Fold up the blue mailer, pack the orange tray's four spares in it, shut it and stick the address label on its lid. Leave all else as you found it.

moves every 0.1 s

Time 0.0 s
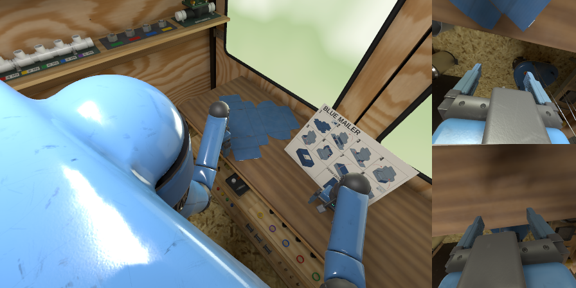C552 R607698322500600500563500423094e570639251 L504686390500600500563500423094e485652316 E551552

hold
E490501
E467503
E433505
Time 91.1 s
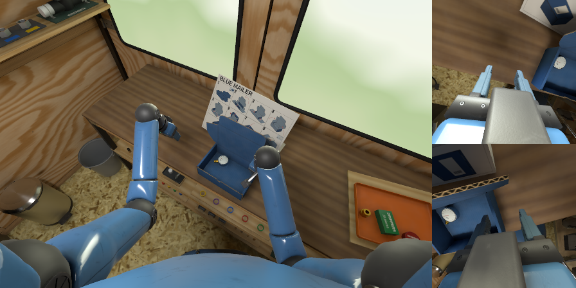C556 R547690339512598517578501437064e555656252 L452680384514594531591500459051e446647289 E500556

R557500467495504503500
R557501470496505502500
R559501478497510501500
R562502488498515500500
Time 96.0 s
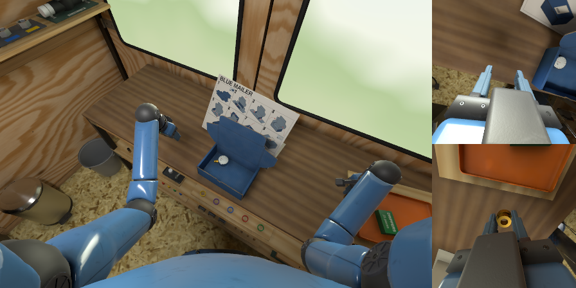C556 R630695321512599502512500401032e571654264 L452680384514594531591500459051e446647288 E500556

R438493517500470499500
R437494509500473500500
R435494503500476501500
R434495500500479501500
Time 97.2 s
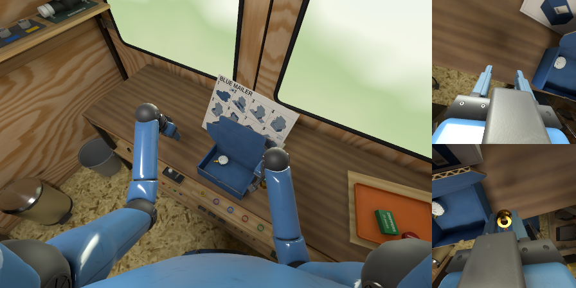C556 R550689331507599508579499438032e555656251 L452680384514594531591500459051e446647288 E500556

R437498520498495502500
R442509518498496502500
R452526515499496502500
R469541510
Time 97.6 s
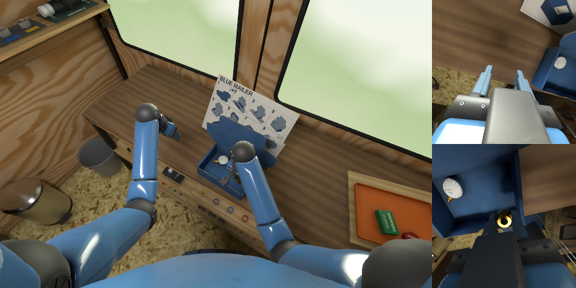C556 R526694339505600506582499443032e550655263 L452680384514594531591500459051e447647288 E500556

R487548504
R497545501
R500535500
R500522499
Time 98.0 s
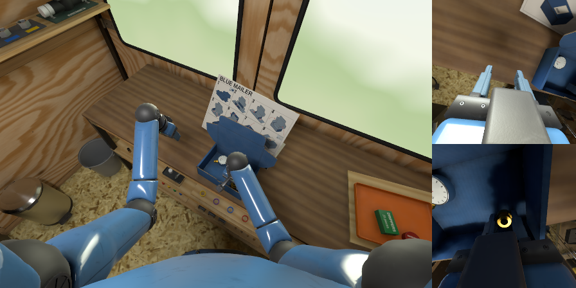C556 R522714340504600506583500444032e550655263 L452680384514594531591500459051e446647288 E500556

R500510499
hold
hold
R500500500500500500531
hold
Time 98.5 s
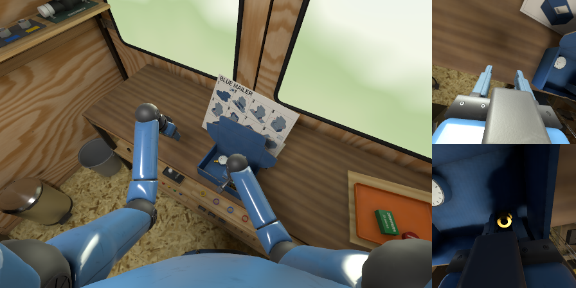C556 R522715340504600506583500444032e550655262 L452680384514594531591500459051e446647288 E500556

hold
hold
hold
hold
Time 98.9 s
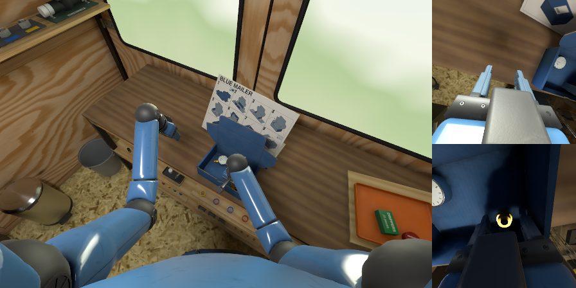C556 R522715340504600506583500444063e550655262 L452680384514594531591500459051e446647288 E500556

R500495500
R500473500
R502451499
R511445496500501500500
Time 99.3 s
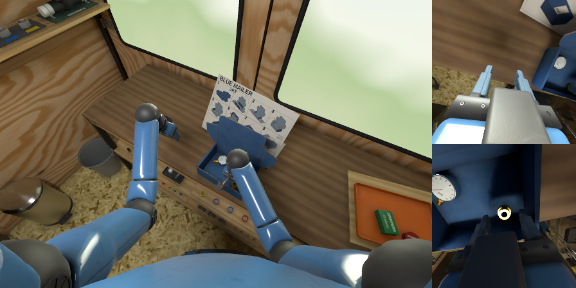C556 R522704340504600506583500444063e550655263 L452680384514594531591500459051e446647288 E500556

R523452492500504500500
R540471486500506499500
R553489482501508498500
R559497481501509498500
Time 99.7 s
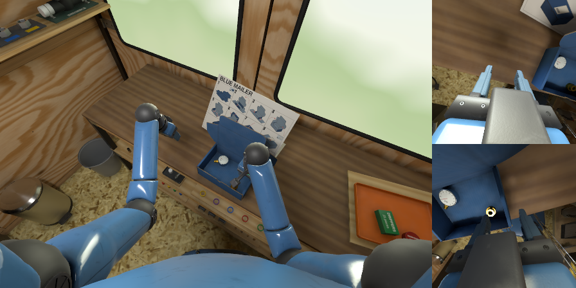C556 R538691335505600507578500437063e554656256 L452680384514594531591500459051e446647288 E500556

R560499480501509499500
R560500480501510498500
R560501481501511498500
R560501485500516498500
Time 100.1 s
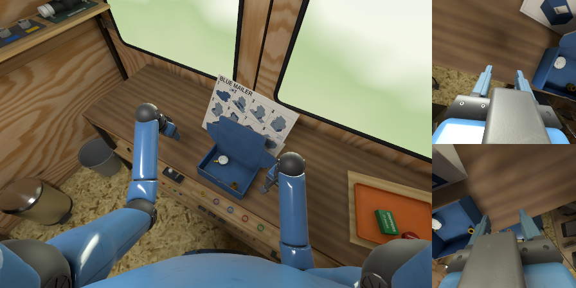C556 R564690327507599508568501427063e555656246 L452680384514594531591500459051e446647289 E500556

R561502489500523498500
R563502495500530498500
R563503499500535499500
R563503500500537499500
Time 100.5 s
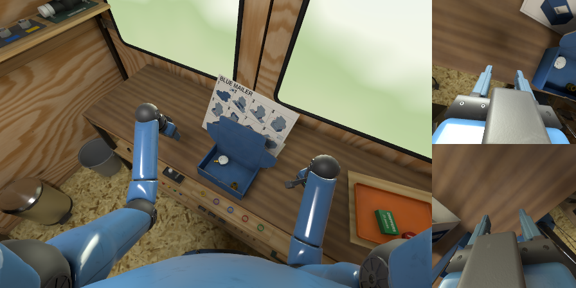C556 R591691324511599504532501405063e556657251 L452680384514594531591500459051e446647289 E500556

R562503500499538499500
R562503499499539499500
R562503496500539499500
R561503489500540499500
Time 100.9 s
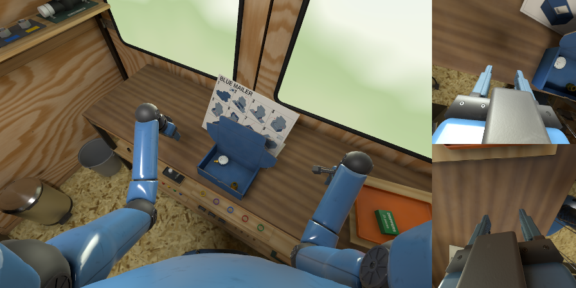C556 R617693324511599497475500403063e566655263 L452680384514594531591500459051e446647288 E500556

R560503483499541499500
R558503477499542499500
R556503473499543499500
R555504472499543499500
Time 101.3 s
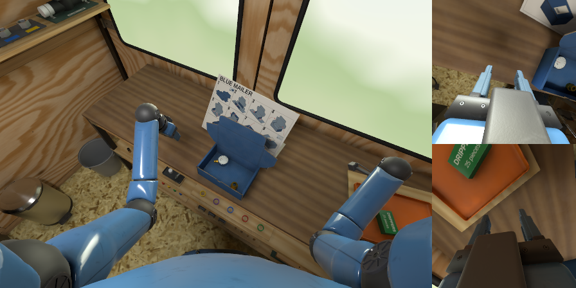C556 R643694315507599490422499437063e579651269 L452680384514594531591500459051e446647288 E500556

R554504473500542498500
R552503474500540498500
R548503475499537499500
R540502479499531500500
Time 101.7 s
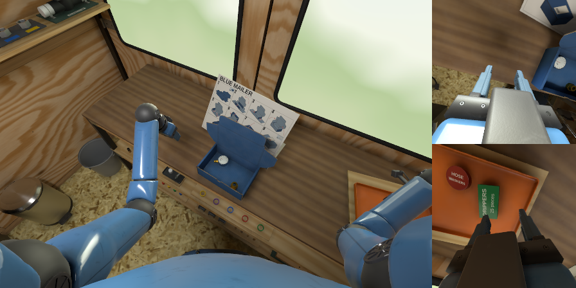C556 R665696304500599487400499492063e595644272 L452680384514594531591500459051e446647288 E500556

R530502485500523499500
R517501491500513499500
hold
hold
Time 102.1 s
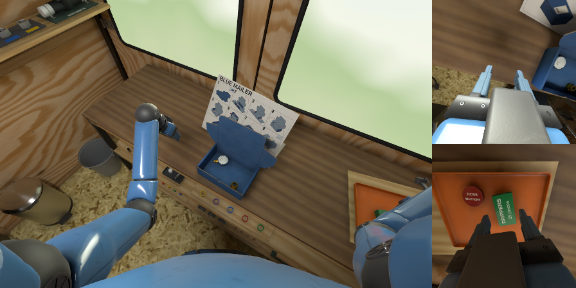C556 R673697299498599487401499514063e603640272 L452680384514594531591500459051e446647289 E500556

hold
hold
hold
R500519500500500500507
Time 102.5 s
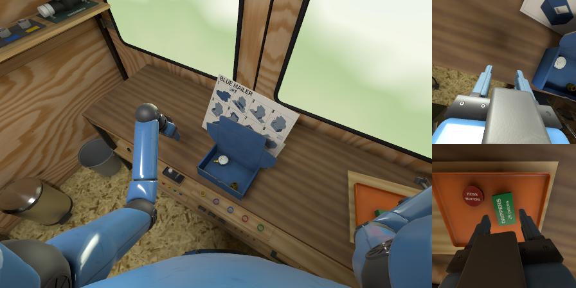C556 R673697299498599487401500514063e603640272 L452680384514594531591500459051e446647288 E500556

R499538499500499500500
R498538499
R499527500
R500515500
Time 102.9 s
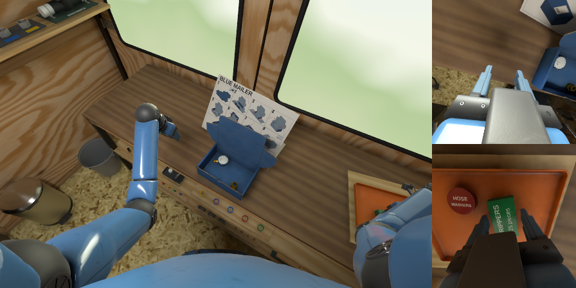C556 R673712299498599486401500513070e603639272 L452680384514594531591500459051e446647288 E500556

hold
hold
hold
hold
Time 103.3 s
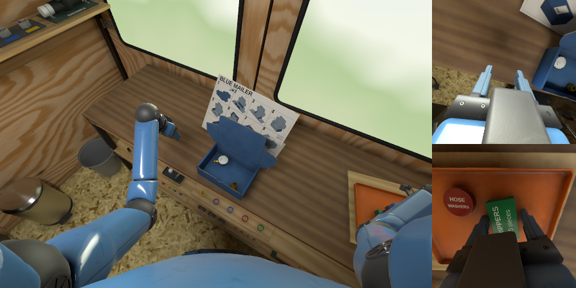C556 R673713299498599487401500513070e604639273 L452680384514594531591500459051e446647289 E500556

hold
R500500500500500500468
hold
hold
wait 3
